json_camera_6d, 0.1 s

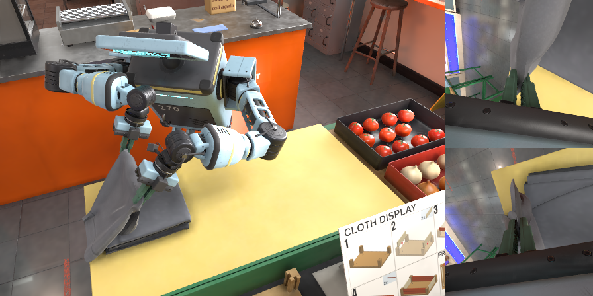R -330 11 1122, -39 80 46, 85 11 52, 6. L -242 151 963, -61 74 28, 71 34 62, 8. Base. Camera 1702, -3 -77 -64
{"right": {"position": [-0.330, 0.011, 1.122], "rotation": [-0.361, -0.586, 0.725, 0.849, 0.114, 0.515], "gripper": 0.006}, "left": {"position": [-0.242, 0.151, 0.963], "rotation": [-0.361, -0.575, 0.734, 0.709, 0.343, 0.616], "gripper": 0.008}, "base": [0.000, 0.000, 0.000]}

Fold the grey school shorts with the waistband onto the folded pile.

{"right": {"position": [-0.315, 0.014, 1.133], "rotation": [-0.353, -0.581, 0.733, 0.847, 0.135, 0.515], "gripper": 0.005}, "left": {"position": [-0.226, 0.154, 0.974], "rotation": [-0.359, -0.576, 0.735, 0.710, 0.343, 0.615], "gripper": 0.004}, "base": [0.000, 0.000, 0.000]}
